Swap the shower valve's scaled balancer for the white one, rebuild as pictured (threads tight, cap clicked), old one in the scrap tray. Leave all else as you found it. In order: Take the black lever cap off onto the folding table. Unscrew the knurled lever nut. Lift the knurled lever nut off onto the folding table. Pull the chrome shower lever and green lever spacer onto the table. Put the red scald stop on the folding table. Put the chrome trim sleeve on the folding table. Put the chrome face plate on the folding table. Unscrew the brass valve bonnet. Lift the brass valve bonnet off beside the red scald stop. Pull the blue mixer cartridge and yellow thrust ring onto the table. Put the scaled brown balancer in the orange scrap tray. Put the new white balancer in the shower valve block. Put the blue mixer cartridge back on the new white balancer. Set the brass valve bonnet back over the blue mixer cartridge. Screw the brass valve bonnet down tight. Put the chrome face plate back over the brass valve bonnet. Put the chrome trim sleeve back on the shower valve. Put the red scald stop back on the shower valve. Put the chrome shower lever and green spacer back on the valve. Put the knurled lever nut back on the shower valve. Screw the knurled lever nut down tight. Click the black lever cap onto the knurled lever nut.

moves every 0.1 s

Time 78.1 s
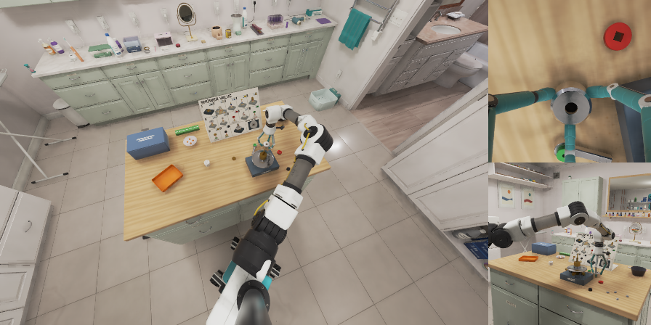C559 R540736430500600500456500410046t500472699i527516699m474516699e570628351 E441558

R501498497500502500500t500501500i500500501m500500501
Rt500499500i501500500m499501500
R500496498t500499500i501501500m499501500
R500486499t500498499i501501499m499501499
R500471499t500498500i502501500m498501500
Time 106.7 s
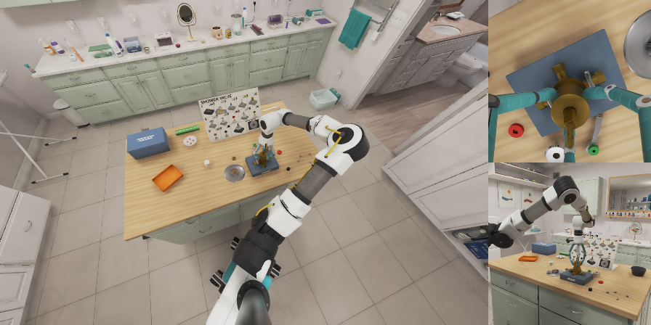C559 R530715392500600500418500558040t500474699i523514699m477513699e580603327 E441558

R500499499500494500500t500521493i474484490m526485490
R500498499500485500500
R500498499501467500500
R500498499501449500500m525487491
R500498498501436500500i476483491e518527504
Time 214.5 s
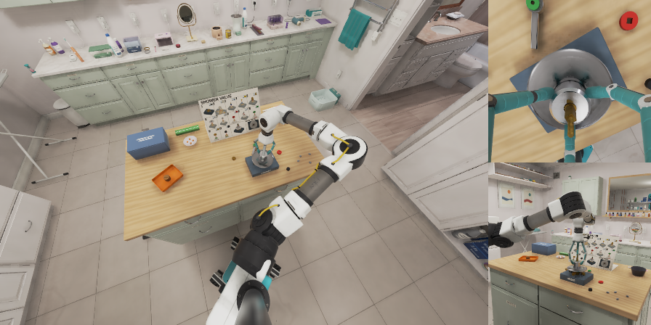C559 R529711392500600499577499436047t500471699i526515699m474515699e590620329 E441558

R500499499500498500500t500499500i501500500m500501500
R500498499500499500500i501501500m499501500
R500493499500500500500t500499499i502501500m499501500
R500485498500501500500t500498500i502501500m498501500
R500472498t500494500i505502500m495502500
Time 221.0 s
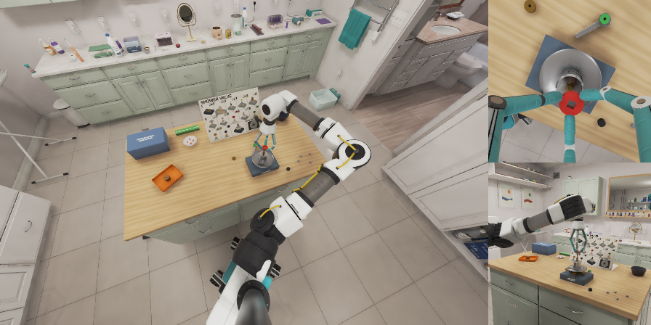C559 R530691392500600500596500526028t500482699i519511699m481511699e593622328 E441558

hold
R500499498
hold
R499499498500501500500
R498499498500502499500
R497501498500503499500
R498503498
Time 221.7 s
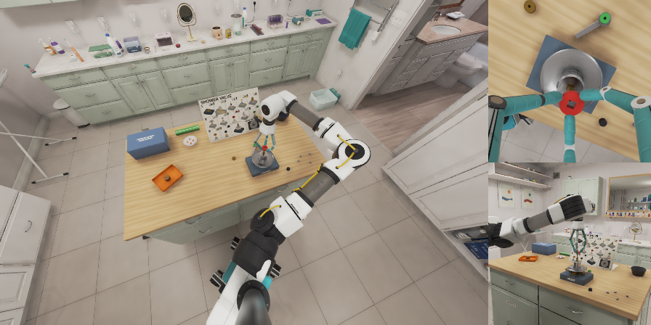C559 R529692391500600500597500525028t500482699i519511699m481511699e592622328 E441558

R499505498
R500506499
R500506499
R500506499
R500506498i481491493m518491494
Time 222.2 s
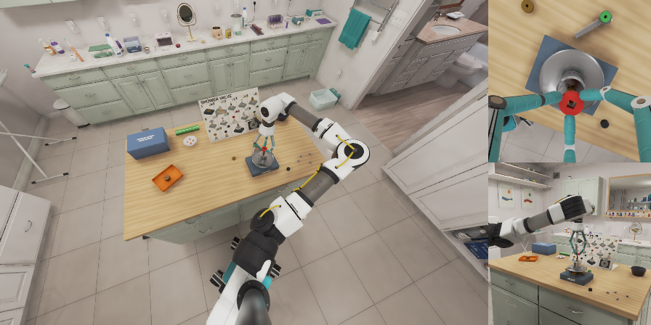C559 R529695391501600500597499523028t500482699i519511699m481511699e592623328 E441558

R500506498
R500506498
R500506499
R500506499
R500506499
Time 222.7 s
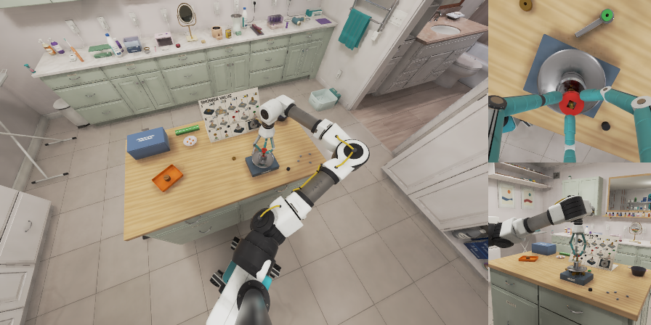C559 R529698391501600500597499523028t500483699i519511699m481511699e593623328 E441558

R500506498
R500506498
R500506499
R500506499
R499506499
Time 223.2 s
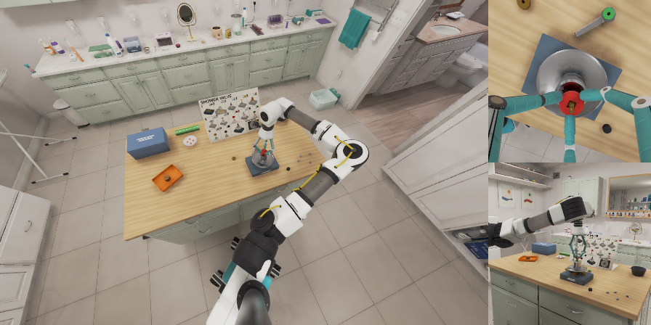C559 R529701391501600500597499523028t500483699i519511699m481511699e593624329 E441558

R500506498
R500506498
R500506498
R500506499
R500506499
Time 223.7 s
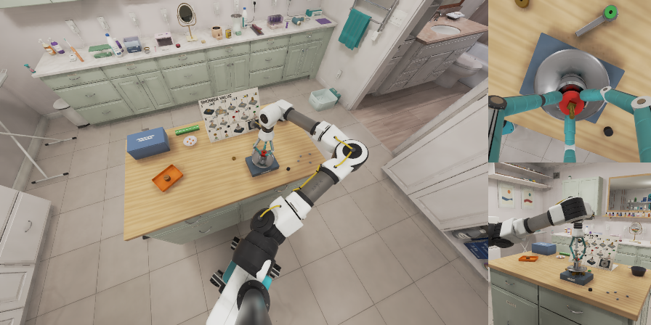C559 R529704391501600500597499523028t500483699i519511699m481511699e593625329 E441558

R500505499
hold
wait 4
R500500498
hold
hold
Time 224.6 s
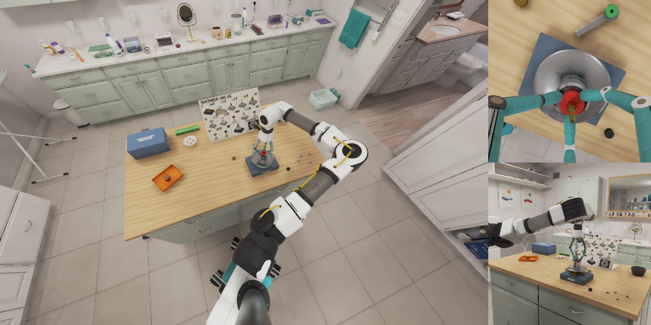C559 R529706391501600500597499523028t500482699i519511699m481511699e593625329 E441558

R500500499t500509498i485493496m514493496
R500500499500499500500t500503499i495498499m505498499
Rt500499500i501500500m499500500
R500498499t500499500i501501500m499501500
R500491499t500498500i501501500m499501500
R500480499500501500500t500498500i502501500m498501500
R500463498t500492500i505503500m495503500
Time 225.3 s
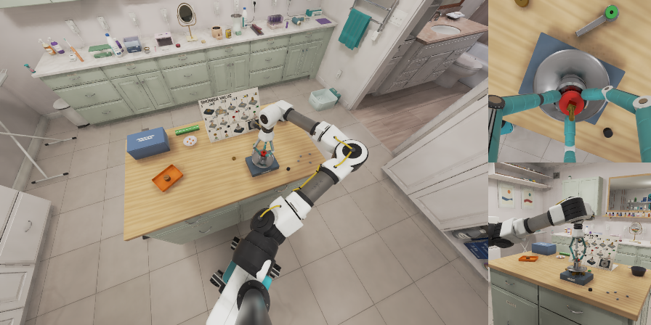C559 R529705391501600500597499524033t500480699i521513700m479512699e593624329 E441558

R499450500t500489500i508504500m492504500
R497453511i505503500m494503500
R494465526500499500500t500495500i503501500m497501500
R489485544
R486502557500498500500
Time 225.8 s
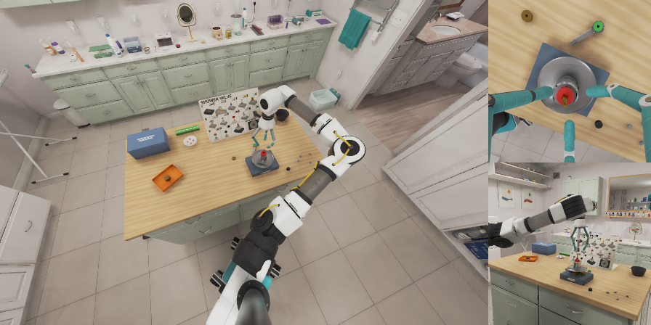C559 R527688399500600500597500524051t500468699i528516700m472516699e588622334 E441558

R485519562
R486532560
R488544553501499500500e471541539
R490553545
R492560535502498500500
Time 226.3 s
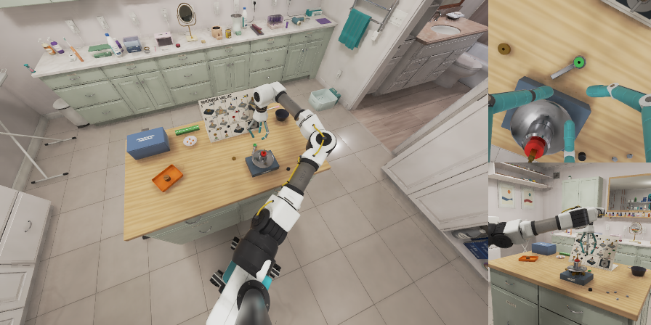C559 R522701422500600499597500526051t500468699i528516700m472516699e575636351 E441558

R494564527502498500500
R496563517
R497558510
R499547505501499500500
R500535501
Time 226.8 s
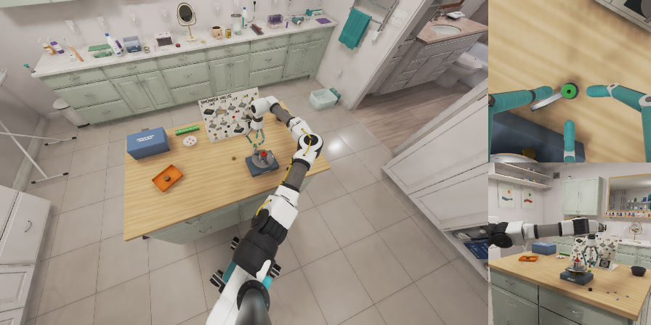C559 R520727431500600499596500528051t500468699i528516700m472516699e570646356 E441558

R500519499
R500508498
hold
hold
hold
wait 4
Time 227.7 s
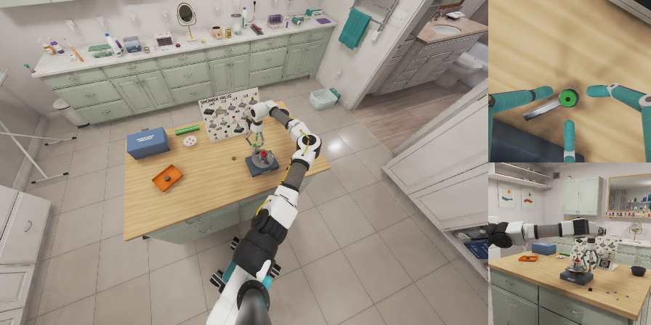C559 R520732431500600500596500528051t500468699i528516700m472516699e570647356 E441558

R500505498500502500500t500504500i496497500m504498500
R500512498500504500500
R500516498500505500500t500504500i495497500m504498500
R500514498500506500500t500504500i495498500m504498500
R501508498t500504500i495498500m504498500
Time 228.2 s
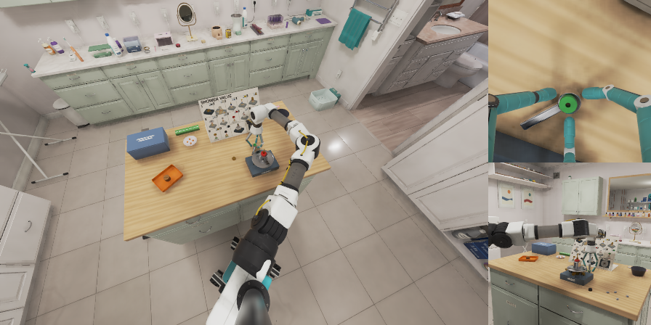C559 R520737431500600500597500523038t500474699i522513700m477513699e570648357 E441558

Rt500504500i495498500m504498500
Rt500504500i496497500m504498500
R500498499t500504500i496497500m504498500
Rt500504500i496497500m504498500
Rt500499500i500500499m504498500
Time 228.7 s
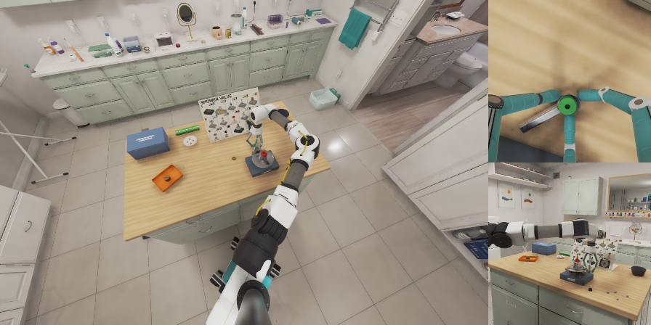C559 R520738431500600500598500522029t500479700i517510700m482511700e569649357 E441558

Rt500504499i494496498m505497498
Rt500512496i484490493m515491494
R500496498t500516495i480488493m517490493
R500491498i481489493
R500477498501496500500
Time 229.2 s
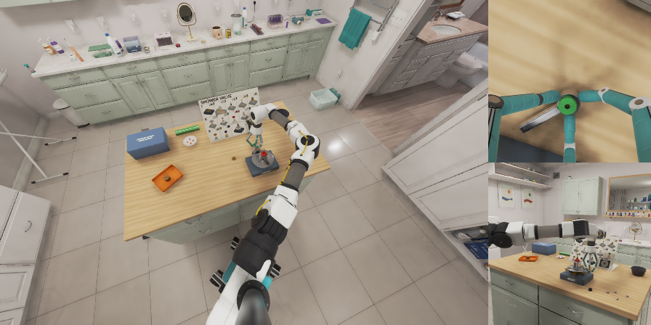C559 R520737431500600500598500522026t500480699i516510699m484510699e570648357 E441558

R501462497501492500500
R501446496500489500500
R502436494500488500500t500516495i480487492m519489493
R502430492500487500500t500518494i477485490m521487491
R503428489500487500500t500520493i475484489m524486490
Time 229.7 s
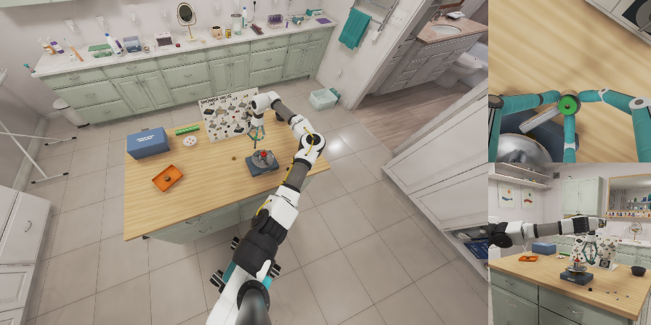C559 R520717430500600500594500535026t500480698i516510699m484510699e571643355 E441558

R504428485500487500500e502491497
R505429481500488500500i475483489e503490496
R506430477500488500500t500519494e504479492
R507433471500487500500e506462485
R508436464500487500500e510452476
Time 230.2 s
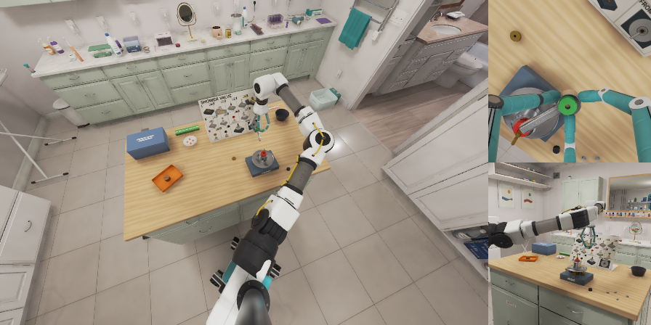C559 R523686421500600501585500553025t500480698i516510699m484510699e574634350 E441558

R509442457499487500500e513449469
R512456448499488500500e521462465
R514472443499488500500
R514498442499488500500
R514520446499487500500
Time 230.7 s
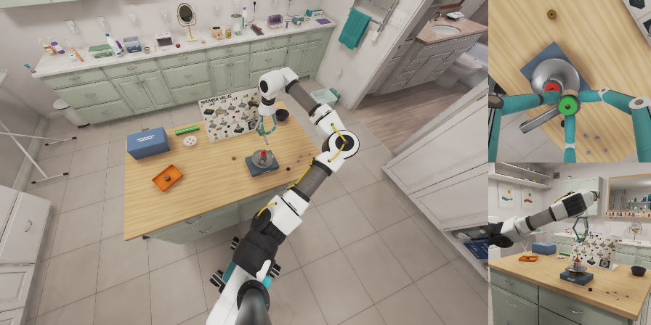C559 R527673401500600501574499568025t500480698i516510699m484510699e584619336 E441558

R510539458499487500500
R507546471499488500500
R503541484499492500500
R501532492
R500518496
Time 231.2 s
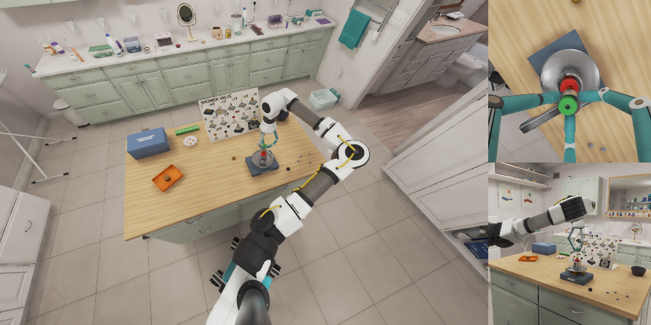C559 R529690392500600500564499576025t500480698i516510699m484510699e593624328 E441558

hold
R500501498
hold
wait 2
Ri476482489m524485490
R500499500499502499500
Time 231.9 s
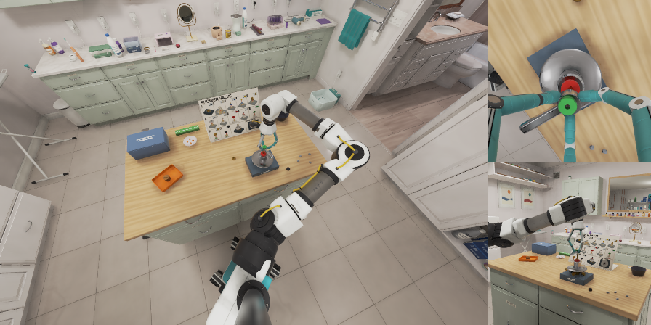C559 R529691391500600500565500576025t500480698i516510699m484510699e593624328 E441558

R500500501498504498500
R500502501498504498500
R499504500
R500505498
R500505498
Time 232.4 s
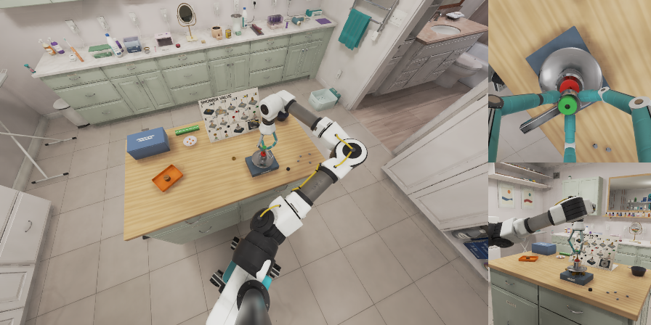C559 R530693392502600498567500574025t500480698i517509699m484510699e592624330 E441558

R500506498
R499506499
R499506499
R499506499
R500506498
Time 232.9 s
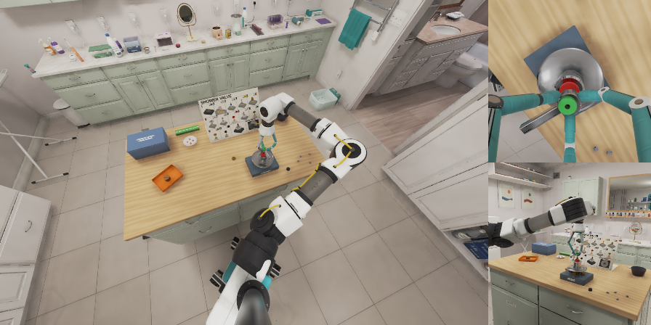C559 R529696392502600498567500574025t500480698i517509699m484510699e592625330 E441558

R500506498
R500506498
R500505499
R500506499
R500506499
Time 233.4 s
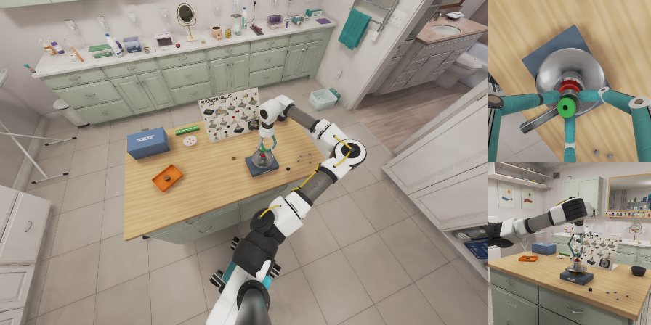C559 R529699392502600498567500574025t500480698i517509699m484510699e592625330 E441558

R500506498
R500506498
R500506498
R500506499
R500504499
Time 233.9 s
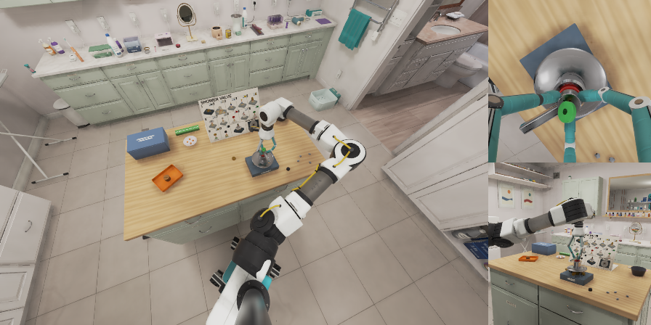C559 R529702392502600498567500574025t500480698i516509699m484510699e592626330 E441558

R500503499
hold
hold
Rt500514496i481486493m517488493
R500499498500499500500t500505499i493495498m506496498
Rt500499500i501500500m499500500
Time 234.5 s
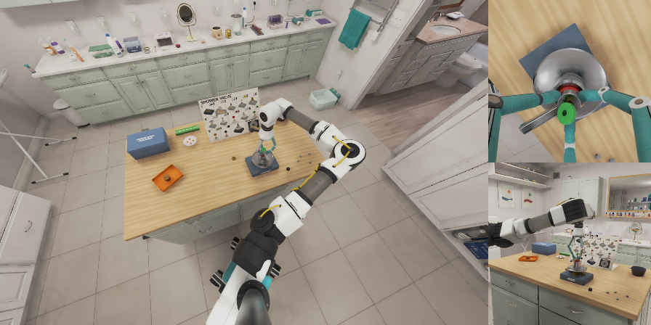C559 R529703392502600498567500574027t500479699i517510699m484510699e592626331 E441558

R500498498t500499500i501501500m499501500
R500492499500501500500t500498500i501501500m499501500
R500484499t500498500i502501500m498501500
R500469499t500494500i506503500m494503500
R497459499t500493500i507504500m493504500
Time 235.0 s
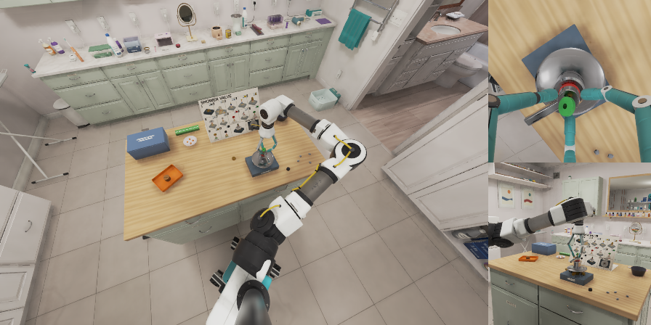C559 R530699392502600498568500574034t500475699i520512699m480512699e592625330 E441558

R488461501500495500500m494503500
R475471505500490500500t500498501
R458488509500486500500
R446501513501486500500
R439514514501485501500
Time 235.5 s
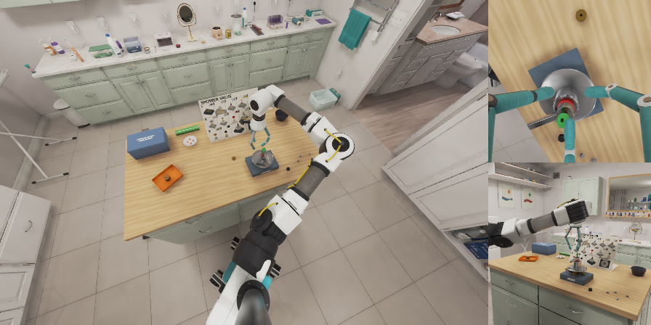C559 R516689396502600499556500583046t500470700i526515700m475515699e585626339 E441558

R439522515501485501500
R442531514500485501500e461548545
R446537513501485501500e461557541
R451544511501485501500
R457549509501485501500
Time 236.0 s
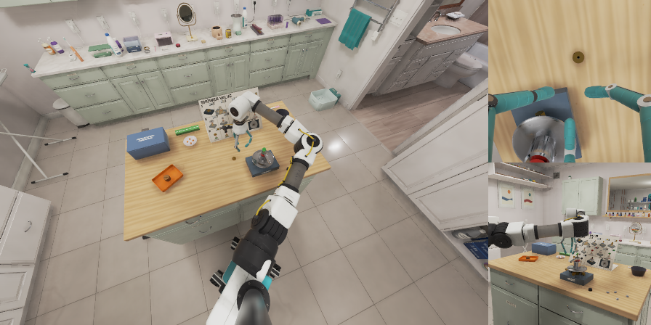C559 R493704402502600499536500593046t500470700i526515700m475515699e569646357 E441558

R464554508501485501500
R471557506501485501500
R479556504501485501500
R486552502501486501500
R493542500501490501500
